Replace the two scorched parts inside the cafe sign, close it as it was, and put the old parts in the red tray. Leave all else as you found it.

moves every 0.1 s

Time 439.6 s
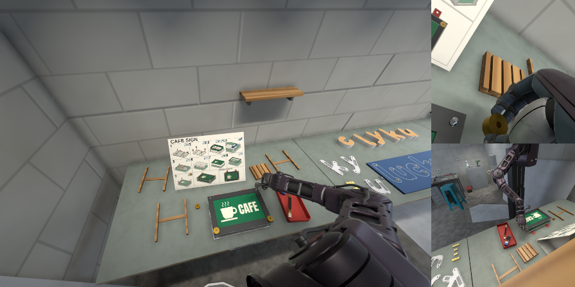C542 R566671358500600501510499599019t512522604i520553605m505553606r492535547l482535543e592589288 E472542

R473487492499466500500
R475500493500469501500
R482507496500477501500
R490507498500487500500
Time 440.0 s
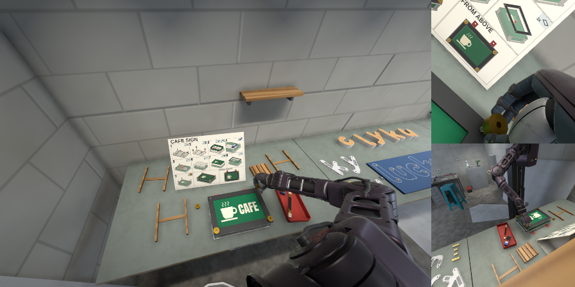C542 R558671355500600500472500596019t512522604i520553606m505553606r491536547l482535543e594584290 E472542

R495503499500495500500
hold
R499499499
hold
Re500497503
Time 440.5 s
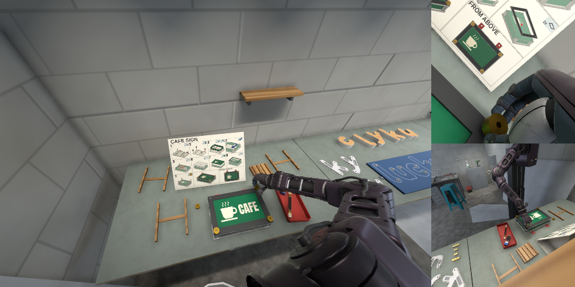C542 R557672355500600500470500595019t512522604i520553606m505553606r491536547l482535543e593584291 E472542

Re499493507
Re498491509
Re498491509
Re497491509
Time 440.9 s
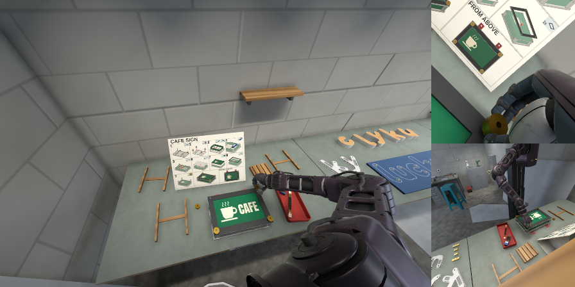C542 R557671355500600500470500595019t512522604i520553606m505553606r491536547l482535543e592581294 E472542

Re497492508
Re497492508
hold
Re498496505
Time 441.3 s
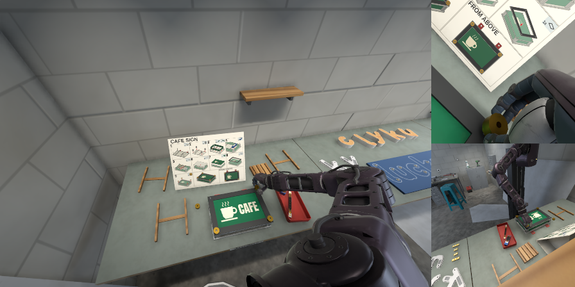C542 R557671355500600500470500595019t512522604i520553606m505553606r491536547l482535543e591578297 E472542

hold
hold
hold
R500501500
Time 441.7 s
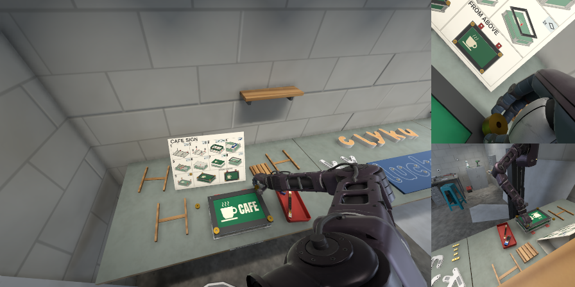C542 R557671355500600500470500595019t512522604i520553606m505553606r491536547l482535543e591577298 E472542

R500503501
R499504500
R499504500
R499504499
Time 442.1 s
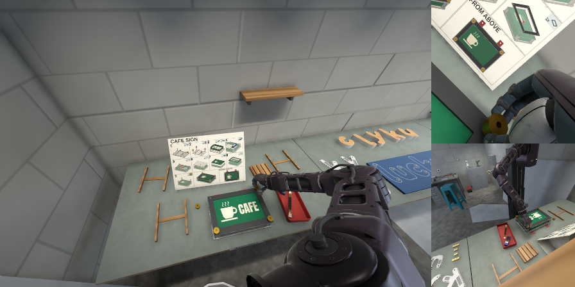C542 R557673356500600500470500595019t512522604i520553606m505553606r491536547l482535543e590579298 E472542

R499504499
R500503499
hold
R499500499
R499500499
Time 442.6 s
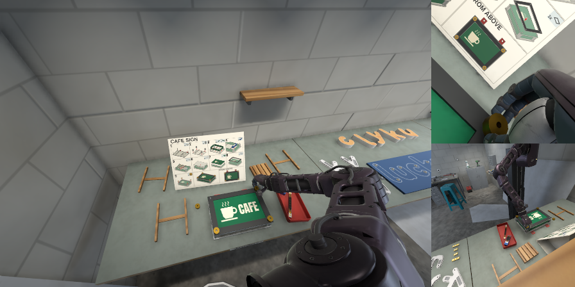C542 R557675356500600500470500595019t512522604i520553606m505553606r491536547l482535543e590580298 E472542

hold
hold
R499500499500522500500t500514496r500501500
R499500499500544500500
R499500499500554500500t501513497i499493498m500493497e488516503
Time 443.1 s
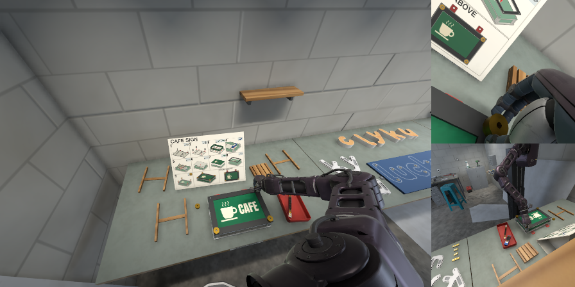C542 R557675356499600500509500600019t511522604i520553606m505553606r491536547l482535543e589583297 E472542

R499500499500555500500
R499500499500555499500
R499500498499554499500t503513497i499494498
R498500498499546500500
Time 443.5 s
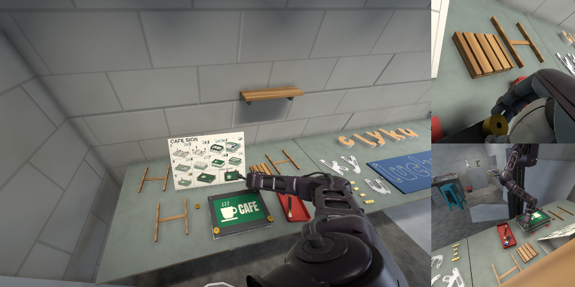C542 R558675356500600500571500570019t511522604i520553606m505553605r491536547l482535543e580591300 E472542

R498500498500538500500
R498500498500535500500e475502516
R497501498499537500500e470486529
R498500498499541500500e465481532
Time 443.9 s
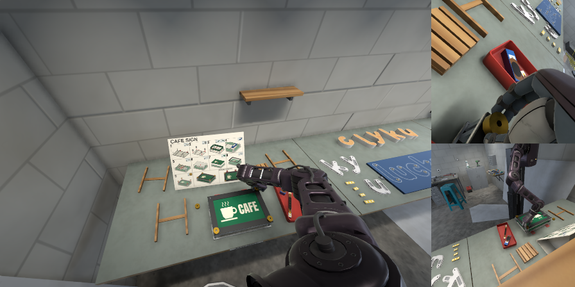C542 R557675355500600500599500516019t513523604i520554606m505554605r491536547l482535543e569592307 E472542

R499500498500546499500e460486527
R499500498500550499500e455493521
R498499499500544500500t500506499i499496499m500497499e457499514
R498499500500529500500t499500500i500501500m500501500
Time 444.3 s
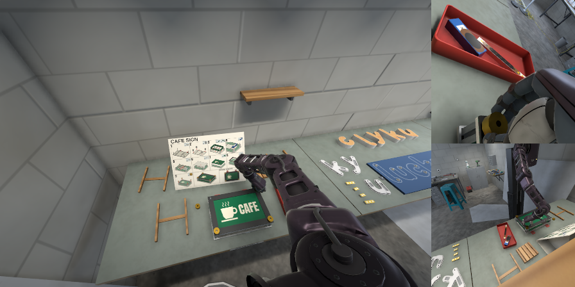C542 R558675355500600500589500454019t513522604i520554606m505554605r491536547l482535543e553588316 E472542

R498499501501503500500t500498500i500502500m500503500e491494505
R499499500501473500500t500496500i500504500m500504500e515480507
R500499499500454500500
R500499498499447500500t500499500
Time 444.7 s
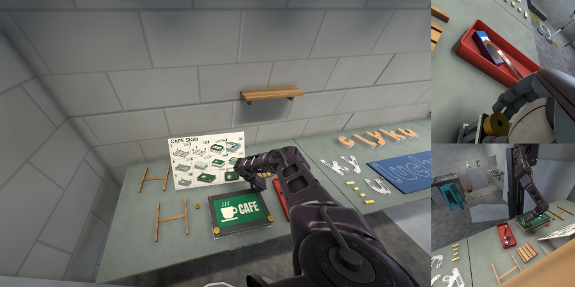C542 R558675355501600500600499494027t513519604i520558606m505558606r491536547l482535543e556582318 E472542

R500499498500446500500i500502500m500502500r500500501l500500501
R499499498500447501500i500501500r500499504l500499503e534491490
R499499499500447501500r500497504l501497504
R500499499500446500500r500499504l500499503
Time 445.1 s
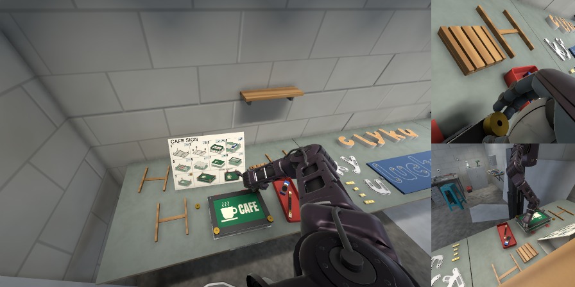C542 R557675355500600500575500566028t513520604i520560606m505560606r491534551l482533546e569577315 E472542

R499500499500446500500e533494483
R499500500500447500500r500500502l500500501
R500499500501447501500t500505500i500494500m500494500r500499504l501499503
R500499500501447501500l501499503
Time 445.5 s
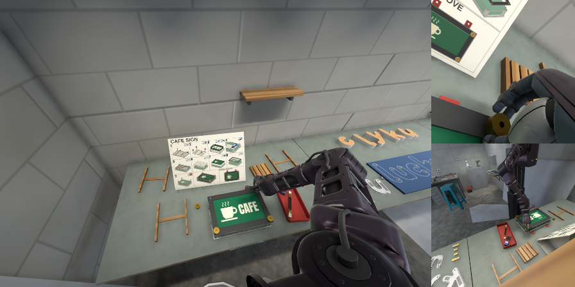C542 R557675355500600500506500600023t513522604i520557606m505558606r492534554l482533548e581574308 E472542

R501499499500456500500i500493500m500494500
R501499499500473500500t500499500i499493500m500500499
R500499500500498500500t500503499i499496499m500496498e499499501
R499499500500526500500t500508498i499495498m500494498r500500498l500501499e491499508
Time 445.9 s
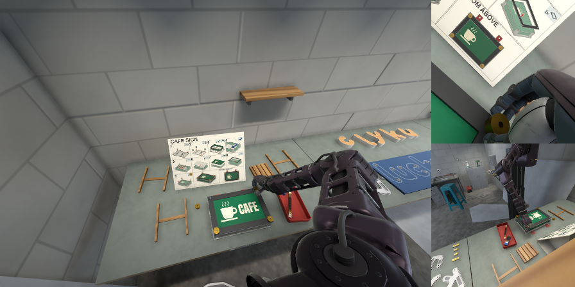C542 R557675355500600500481500598021t513522604i520554606m505556606r491534556l482532550e585574305 E472542

R500499500500545500500t501512497i498493497m500492497l501500498
R501500499500553500500i499495498r500500497e481505513
R501500499500555499500t502512497i499494498l501500498
R501499499500555499500t501510497r500500498l501500498
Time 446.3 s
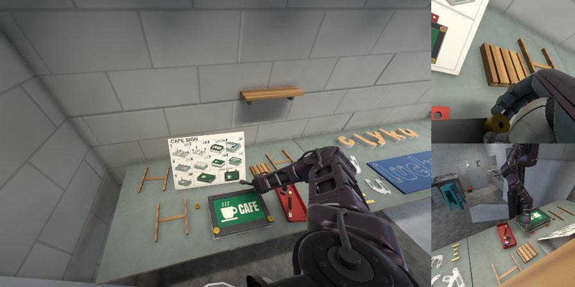C542 R557675355499600500546500589019t513523604i520554606m505556605r492533553l483533548e577575310 E472542

R500499498500554499500t500511497r500500498
R500500498500554499500t500509498m500494498r500500498l500500498e470513511
R500499498500554500500t500508498i499495499r500500498l500500498
R499499498500554500500t500510498r500500498
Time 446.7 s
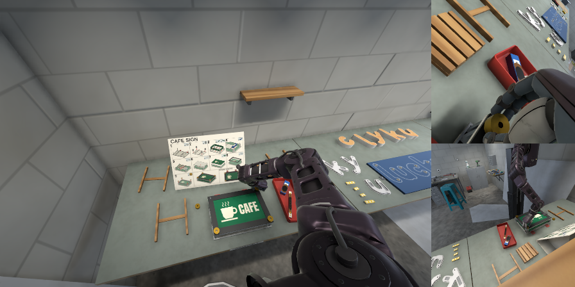C542 R558675355500600501595500530019t513523604i521554605m505556605r492533551l482533545e566581314 E472542

R500500497499554500500t500511497i499494498m500493498r500500498l500501498e466514507
R500500496499554500500t500512497r500501498e458511509
R499499497500545499500t500506499i499497499m500497499r500500499l500500499e461510505
R498499498500528500500t500501500i500501500m500501500r500500501l500499501
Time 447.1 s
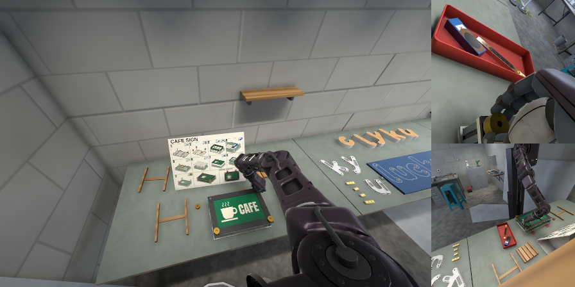C542 R558675355500600500588500452020t513523604i521554606m505555606r492534548l482533544e551586317 E472542

R499499499500502500500t500498500i500502500m500503500e494498501
R500499498500471500500t500496500i500503500m500504500e515482506
R500499498500452500500
R500499498500447500500e532481499
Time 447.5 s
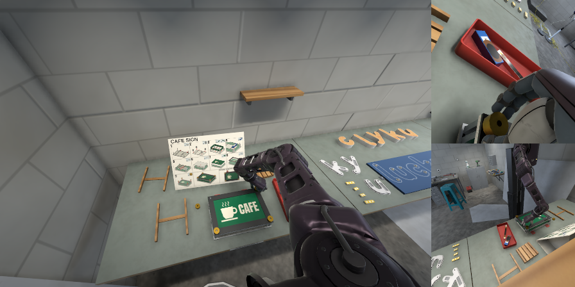C542 R558675355500600500599499484026t513520605i521557606m505559606r492533550l482533545e554581319 E472542

R499500498500447501500t499500500i499503500r500500502l500500501e535490493
R499500499500447501500i499502500r500500503l500500502e539495487
R499499499500447501500r500500503l501500503e539497484
R500498500501447500500r500501503l501499502
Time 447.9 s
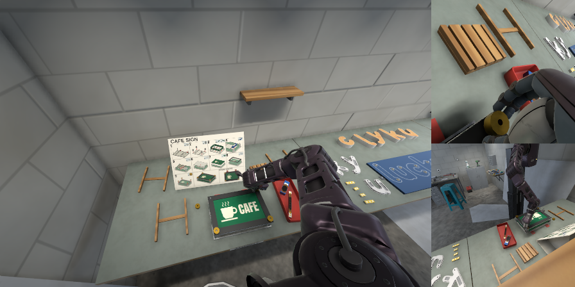C542 R557675355500600499575500566028t513519605i520559606m505560606r492533553l482532547e569578314 E472542

R500499500501446500500r500501503l500500501
R499500499500446500500m500499500r500500502l500500501
R500500499500447500500t500505500i500494500m500494500l500501502
R500499500501448501500r500500501
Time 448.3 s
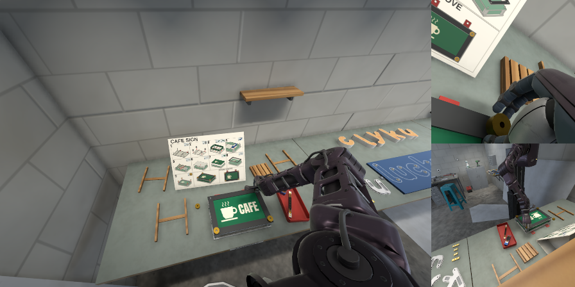C542 R557675355500600500507500600023t513521605i520557606m505557606r492534555l482533549e580574309 E472542

R502499499500456500500t500505500i500493500m500496500
R502499499500472500500t500499500i500493500m500500499l500500501
R501500499500486500500t500503499i499497499m500496498
Rt500508498i499495498m500494498r500500499l500500499
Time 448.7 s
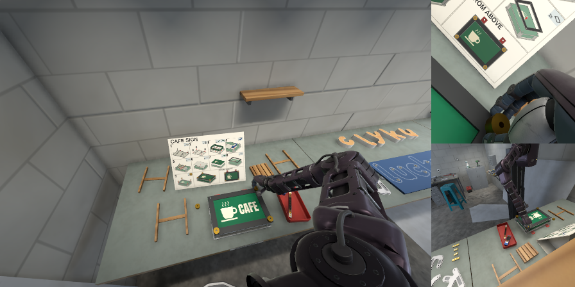C542 R557675355500600500471500596020t513522605i520554606m505557606r492534556l482533550e585574305 E472542

Rt500513496i498494497m500492497r500500497l500500498
Ri499493498l501500498
Rl501500498
R500498500500512500500r500500498l501501498
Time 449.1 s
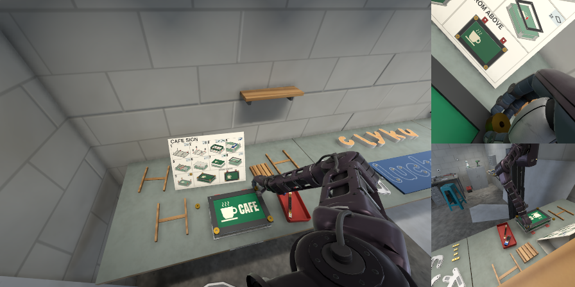C542 R557675355500600500472500596018t514524604i521553606m506556605r492534553l483533548e585574305 E472542

R500498501500533500500r500500498l500500498
R500499500500548500500t500509498i498495498m499493498r500500498l500500498
R500499499500553499500t500509498m499494499r500500498l500500498e481506512
R501499499500554499500t500510497r500500498
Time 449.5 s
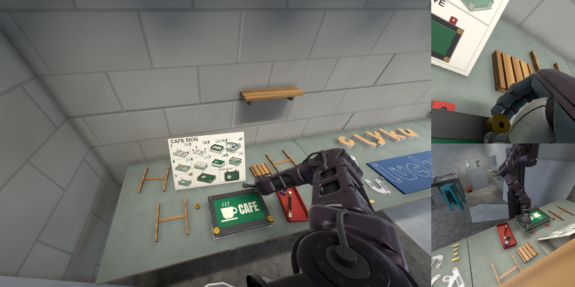C542 R557675355499600500530500595019t513523604i520553605m505556606r492534551l482533545e580575309 E472542

R501499498500553499500t500509498i499495499m500494498r500500498l500501498
R501499498500554499500t500508498i500496499r500501498e472511512
R501499498500554500500m500495498
R500499497500553500500t499510498i499495498m500494498l500501499
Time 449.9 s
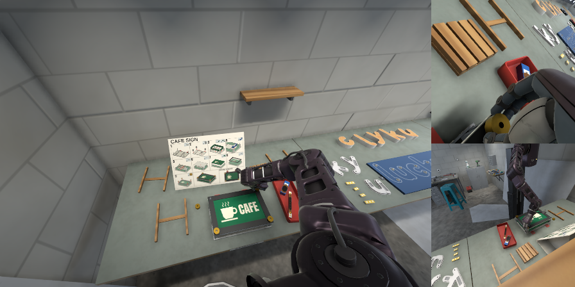C542 R557675355500600501589500546019t513523604i521553605m505556606r492535548l482534544e569581313 E472542

R500499497499553500500t499511497i499495498r499501499
R500499496499554500500t500512497i498494498m500493498e464511510
R500499496499554499500e457508510
R499498497500544499500t499506498i499497499m500497499e461509506
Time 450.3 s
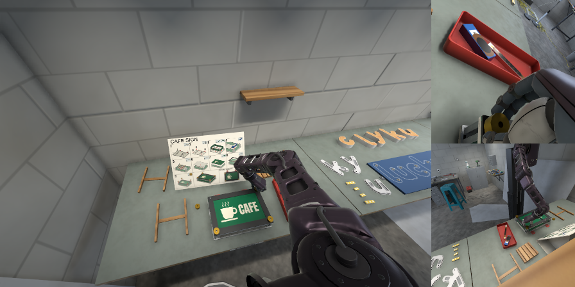C542 R558675355500600499592500462019t515523604i520553605m506555606r491535547l482535543e554585316 E472542

R498498497500528500500t499500500i501500500m500501500r501500500
R498498498501501500500t499498500i500502500m500503500e494498503
R499499498500472500500t499496500i500503500m500504500e514482505
R500499498500453500500
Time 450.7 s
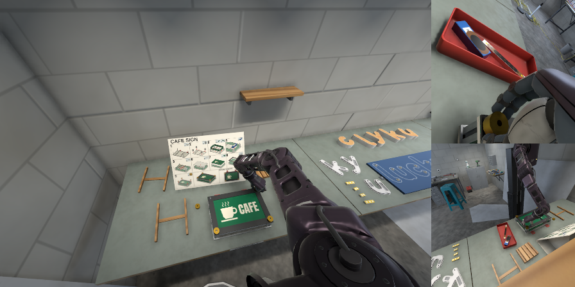C542 R557675355500600500596499472025t514520604i521557605m506559606r492535548l482535543e551584318 E472542

R500499499500446500500t499499500e532480500
R500499499500446501500i500502500r499499501l500500501e537488493
R499500499500447501500e538494488
R499499499500446501500r500499502e539496484
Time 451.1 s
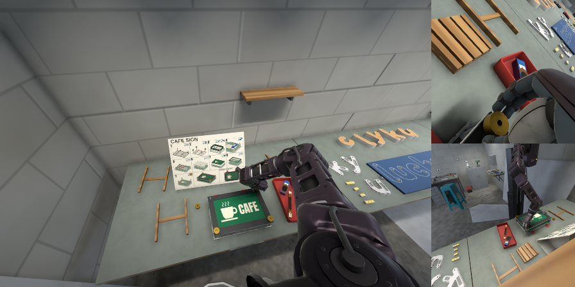C542 R558675355500600500592500540027t513520605i521558605m506560606r492535548l482535543e565578316 E472542

R499499499500447500500i499501500r500498503l501498503
R500499499501446500500i499500500m499499499r500499505l500499503
R500500499501447501500
R500499499500447500500t499505500i500495500m500494499r500501504l500499504
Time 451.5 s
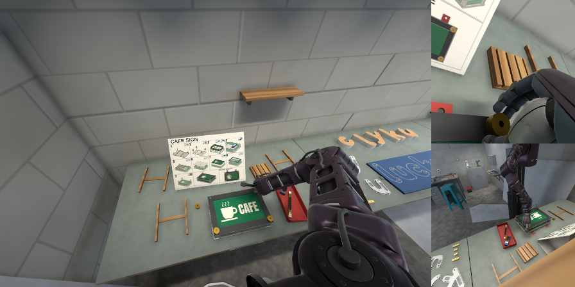C542 R557675355500600500528500596027t513520605i520559605m505559605r492533553l482534547e578575310 E472542

R500499500500447500500m500495500
R501500499500455500500t500505500i500495500m501500500
R502500498500471500500t500500499i500494500m500502500
R501500500500498500500t500499500
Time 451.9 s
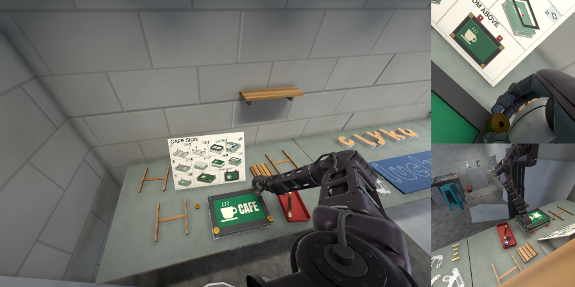C542 R557675355500600500476500597022t513522605i521554606m506559605r492534555l482533550e585574306 E472542

R500499501500527500500t500504499i499497499m500496499
R500500500500546500500t500510498i499496498m500494498r500500498l500501499
R501500499500552500500t501512497m500494498l501500498e481507512
R501500499500554499500t501512497i499496499r500500497
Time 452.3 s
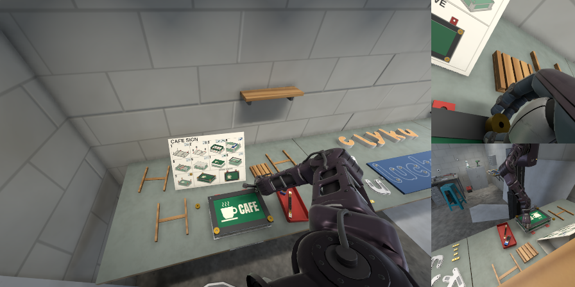C542 R557675355499600500539500592019t513524604i521554605m506557605r492534554l482533548e580575309 E472542

R501500499500554499500t501509498l501500498
R501500498500554499500t500509498r500500498l500500498
R501500498499555499500t500510497r500500498l500500498e470513511
R501500498499554500500t500511497i498494498m499495499r500500498l500500498
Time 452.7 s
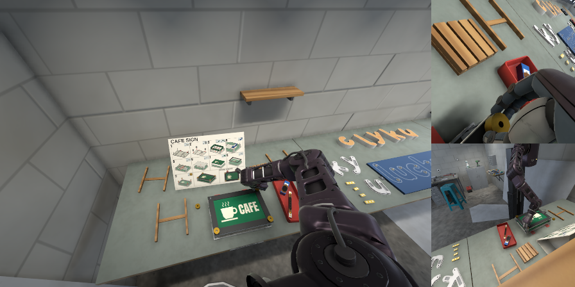C542 R557675355500600500589500546019t514524604i521554606m506557605r492534551l483533546e569581313 E472542

R500500498500554500500t500512497m499494499r500500498
R500500496500554499500r500500498l500501498e464512508
R500500495499554499500r500500498e457509509
R499499497500545500500t498506498i499497499m500498499r500500499e461510506
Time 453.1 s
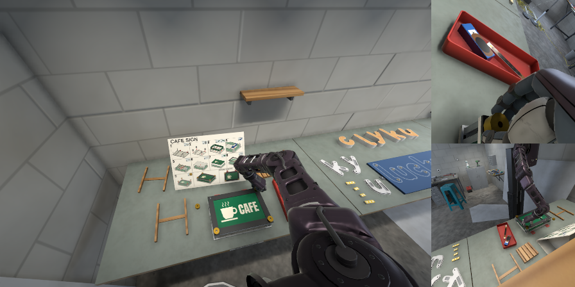C542 R558675355500600500592500460018t516524605i520554605m505555605r492534549l482534544e554585316 E472542

R498499497500528500500t498501500i500499500m500501500r500500501l500499501
R499499498500502500500t498498500i500502500m500503500
R499499498500473500500t498497500i500503500m500504500
R499499498500454500500
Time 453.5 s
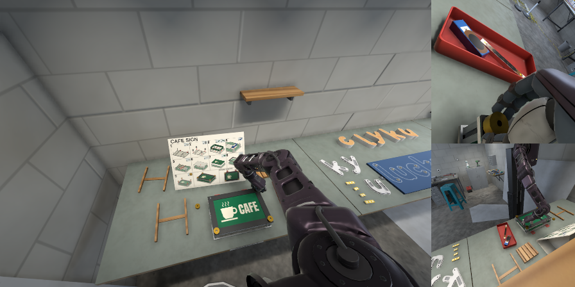C542 R558675355500600500592499461024t515521605i520556606m505558605r492534550l482533545e551585317 E472542

R500499499500448501500m500501500e529477502
R500500499500447501500e530483497
R499500499500446501500i500501500e535490491
R499500499500447501500t499499500i500502500r500500503l500500501e538496485
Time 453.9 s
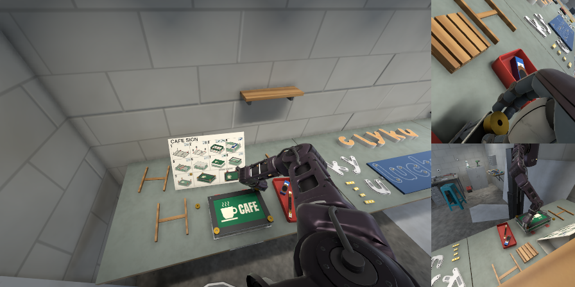C542 R557675355500600499589500546026t514521604i520558606m505559605r492534550l482533545e565578316 E472542

R499499499501447500500
R500498499501447500500l500500501
R499499499500447501500r500500502l500500501
R500500500500447501500t499505500i500494500m500495500r499500503l500500504
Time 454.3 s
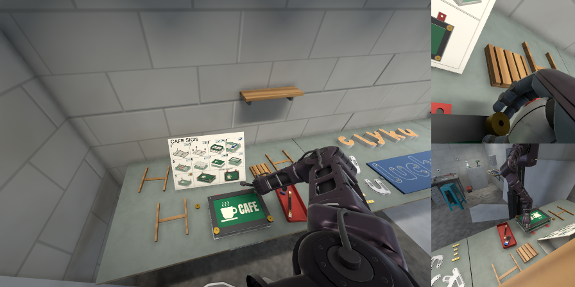C542 R557675355500600499531501595027t513520604i520559606m505559605r492534553l482533547e577575311 E472542

R500499500501447500500
R501499499501455500500t500505500i500494500m500501500
R501499499500470500500t500499500i499494500
R501500499500485500500t500503499i499497499m500497499
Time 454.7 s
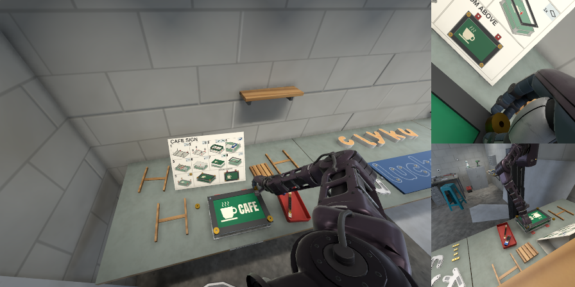C542 R557675355500600500476500597022t513522605i520554606m505559605r491534556l482533550e584574306 E472542

Rt500508498i499495498m500493499r500500498l501500499
Rt501513496i499493497m500492498l501500498
Rt500512497r500500497
Rl501500498
R500499500r500500498l501500498
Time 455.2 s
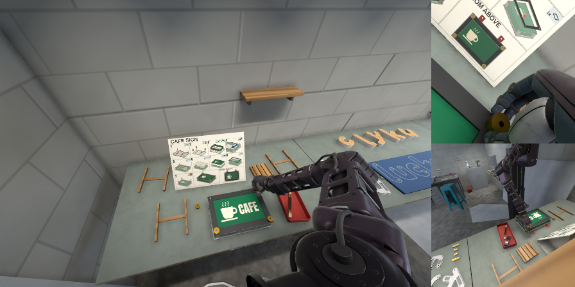C542 R557675355500600500474500597019t513524604i521554605m505557605r491534553l483533547e585574305 E472542

R500499500500502500500r500500498
R499499500500519500500r500500498l500500498
R499499500500539500500
R500499500500549500500r500500498l500500498
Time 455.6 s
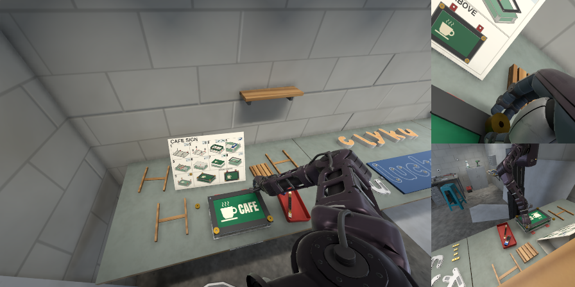C542 R557675355499600500511500599019t512524604i521554605m505556605r492533551l482533545e583575307 E472542

R500499500500551499500e479507513
R500499499500551499500r500501498l500501498
R501499499500551499500
R501499498500551500500e474511511
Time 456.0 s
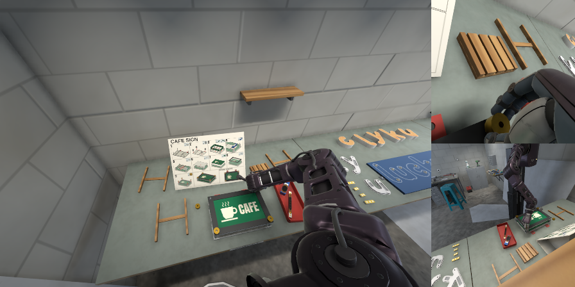C542 R557675355499600500575500566019t512524604i521554605m505556605r492534549l482534543e574578311 E472542

R500499498499551500500
R500499498499551499500t502512496r500501499l500501500
R500499497500551499500
R500499497500551500500e466510508
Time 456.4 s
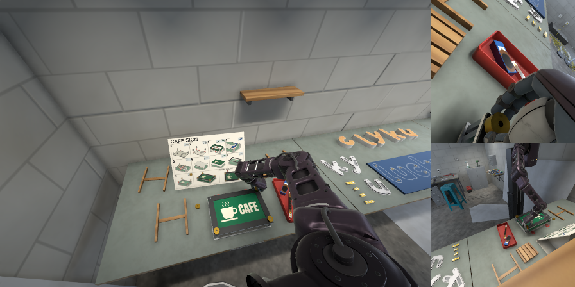C542 R558675355500600500600500497019t514523604i521554605m505556605r492535548l482534543e562584314 E472542

R500499496499549500500t501510498i499495499m500496499e461506509
R499498498500536500500t499504500i499498500m500499500e468506507
R499498498500518500500t499499500i500501500m500502500
R499498498500488500500t499497500i500503500m500504500e503491503
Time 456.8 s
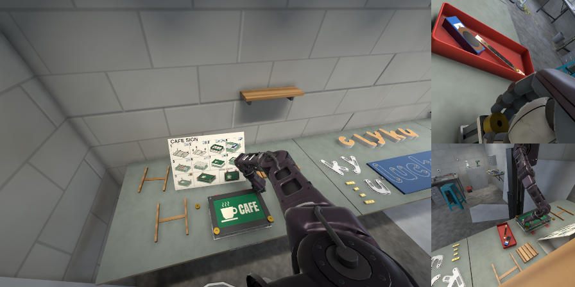C542 R558675355500600500590500456022t514522605i521556606m505557605r492535548l482535543e550586317 E472542

R500499498500460500500t499497500
R500499498500446500500t499498500
R500500498500444500500e535486495
R499500499500444501500i500502500r500500502l500500501e541494487
